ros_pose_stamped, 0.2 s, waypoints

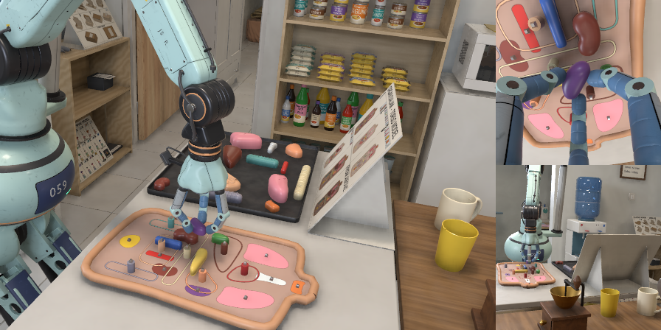R 448 -120 74, -1 1 -100, 74 67 0, 26, tips 0 -24 147, 16 10 145, -18 11 146. Base. Camera 685 -869 582, -18 88 -43, 97 24 8
pose: {position: {x: 0.4482, y: -0.1202, z: 0.0735}, orientation: {x: -0.405, y: -0.914, z: -0.004, w: 0.008}}
gripper: {position: 0.0263}
thumb: {thumb_x: 0.0000, thumb_y: -0.0236, thumb_z: 0.1469}
index: {index_x: 0.0164, index_y: 0.0096, index_z: 0.1453}
middle: {middle_x: -0.0177, middle_y: 0.0111, middle_z: 0.1458}
base: {forward: 0.0000, left: 0.0000, turn_left: 0.000}

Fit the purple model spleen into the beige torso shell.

pose: {position: {x: 0.4808, y: -0.2152, z: 0.0628}, orientation: {x: -0.112, y: -0.994, z: -0.001, w: 0.004}}
gripper: {position: 0.0106}
thumb: {thumb_x: 0.0000, thumb_y: -0.0141, thumb_z: 0.1440}
index: {index_x: 0.0170, index_y: 0.0057, index_z: 0.1454}
middle: {middle_x: -0.0151, middle_y: 0.0038, middle_z: 0.1438}
base: {forward: -0.0003, left: -0.0002, turn_left: 0.000}
